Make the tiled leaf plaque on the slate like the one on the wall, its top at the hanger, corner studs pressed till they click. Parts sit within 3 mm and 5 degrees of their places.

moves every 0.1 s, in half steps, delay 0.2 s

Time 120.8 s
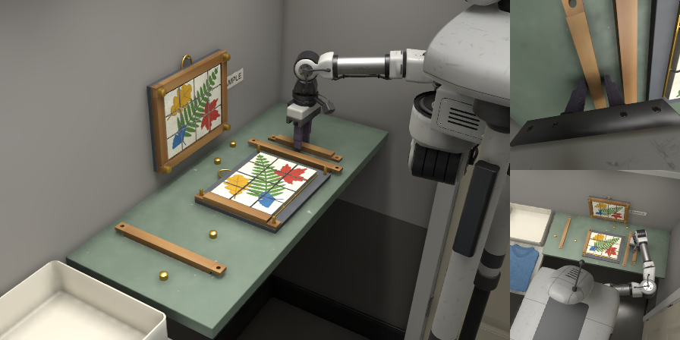C532 R536706611500600500445500416024e622637585

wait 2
R500488500
R500472500
R500444496
R495430484
R484440457
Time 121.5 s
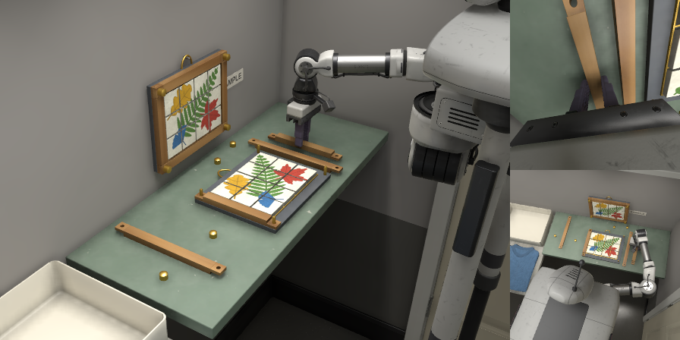C532 R536702611500600500445500416023e622634584

R471466425500498500500
R462486402500496498500
R459496396
R468502417498498500500e476498507
R480504451e484508507
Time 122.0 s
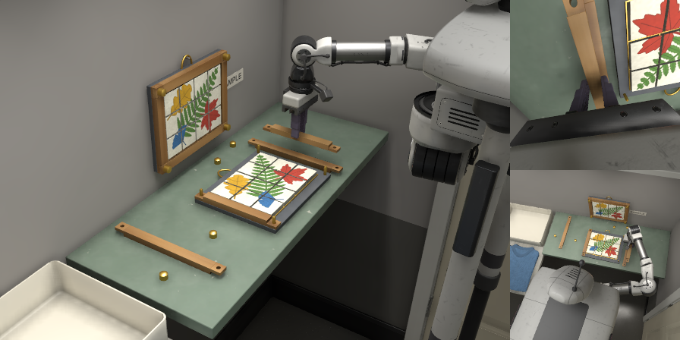C532 R530691595501600500447501416023e619627584

R491506478
R496506494
R500508500
R500506500
R500504500
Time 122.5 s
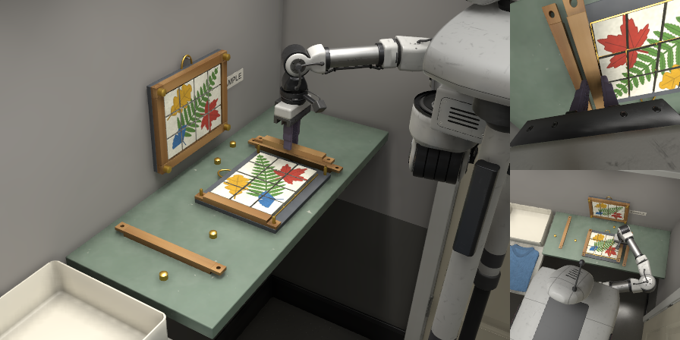C532 R526693586500600500447500415023e617629585

R500502500
hold
hold
hold
R498500502502500504500
R496500506506502510500
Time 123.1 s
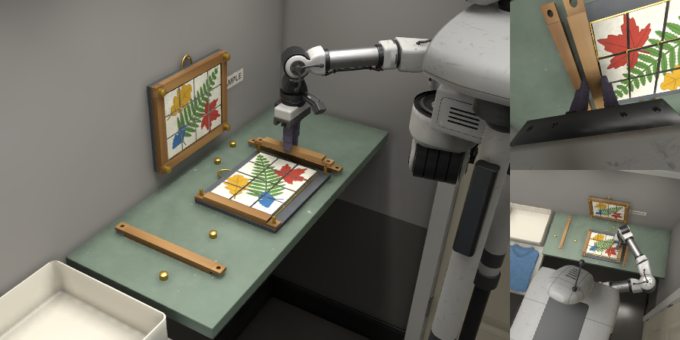C532 R526694586500600499447500415023e617629585

R494502506509502512500
R496504502506502508500
R498506500
R502510500
R500512500
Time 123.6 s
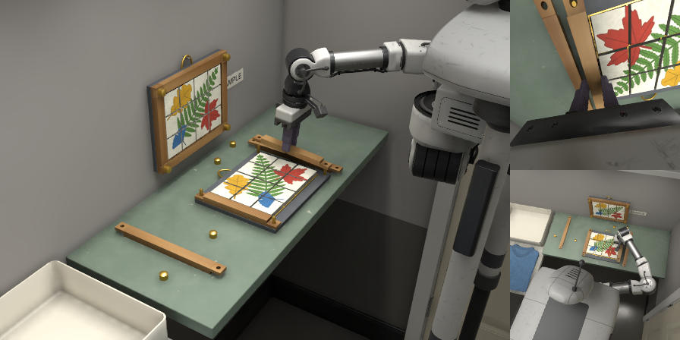C532 R525694587494600504446500416023e619630584

R500512500
R500512500
R500512500
R500512500
R500512500
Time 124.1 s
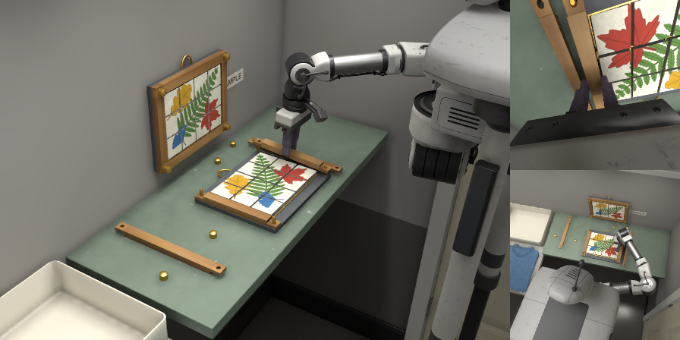C532 R525698587494600504446500416023e619631585

R500514500
R500514500
R500512502
R502512500
hold
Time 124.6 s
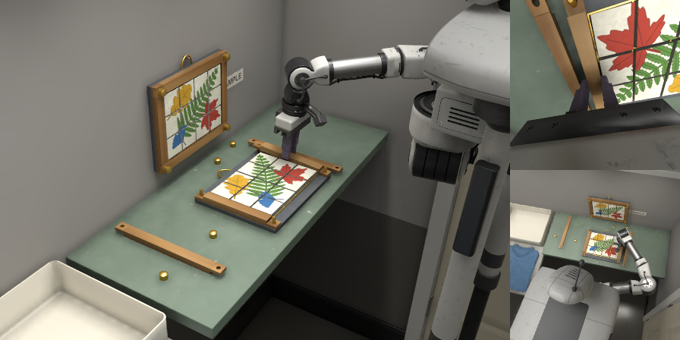C532 R525700587494600504446500416023e619633585

hold
hold
R502502502
R504504504
R504504504500502500500
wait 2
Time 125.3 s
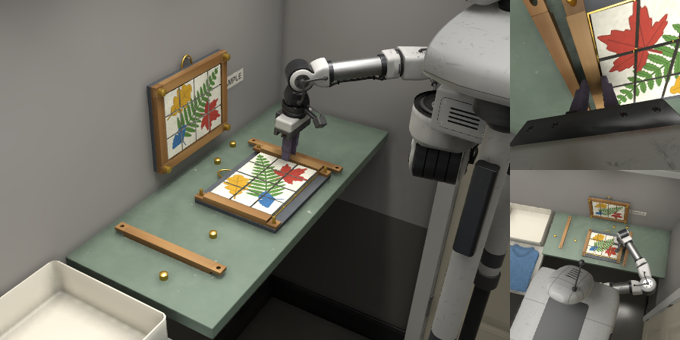C532 R525701587493600503446499416023e619633585

R500500500500500500500
hold
hold
hold
R500500500
hold
hold
hold
R500500500500500500513
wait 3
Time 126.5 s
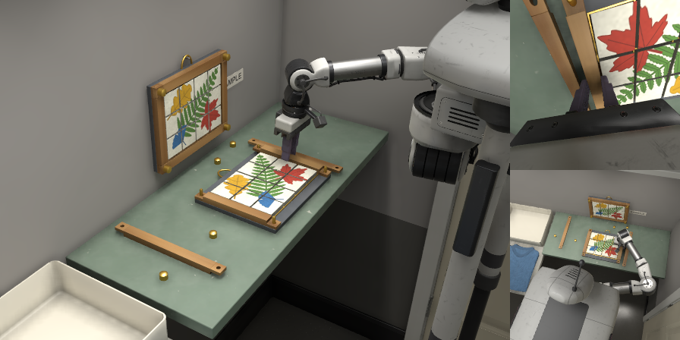C532 R525701587494600503447500415023e619633585

hold
hold
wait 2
R500490500
R500480506500500498500
R502476534498500494500
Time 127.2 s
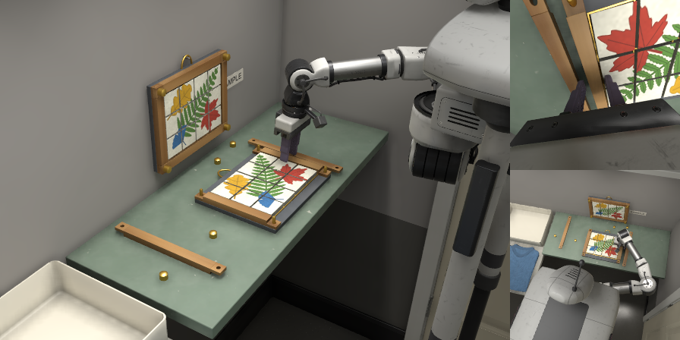C532 R525700587494600503447499415036e619633585

R501480560496500492500
R499492568494502492500
R498502554496502492500
R499508532
R501510512
